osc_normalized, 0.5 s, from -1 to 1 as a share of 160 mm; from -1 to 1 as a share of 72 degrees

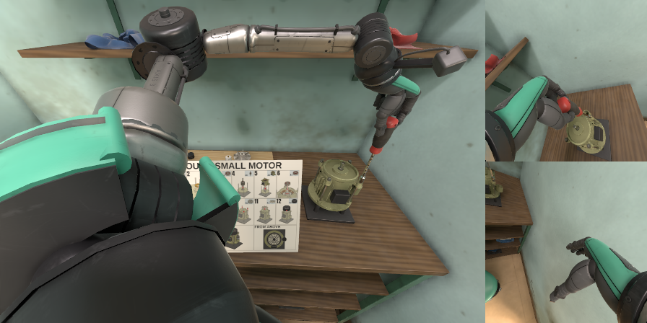R 259 -376 481, 0 0 -100, 99 14 0, 96, tips 15 -12 123, 21 106 124, 4 106 125, -13 107 122, -28 104 102. L 540 194 385, 15 -10 -98, -97 17 -17, 14, tips 14 -26 124, 15 -66 125, 7 -45 63, -10 -43 56, -22 -42 51. Base. Head 57 39. Camera 50 72 586, 42 65 -63, 84 -55 -1

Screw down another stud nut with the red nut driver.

[0.000, 0.000, 0.000, 0.000, 0.000, 0.000, -1.00, 0.000, 0.000, 0.000, 0.000, 0.000, 0.000, 0.000, 0.000, 0.000, 0.000, 0.000, 0.000, 0.000, 0.000, 0.000, 0.003, -0.009, 0.008, 0.112, 0.000, -0.674, 1.00, 0.000, 0.000, 0.000, 0.000, 0.000, 0.000, 0.000, 0.000, 0.000, 0.000, 0.000, 0.000, 0.000, 0.000, 0.000, 0.000, 0.000, 0.000, 0.000, 0.000]
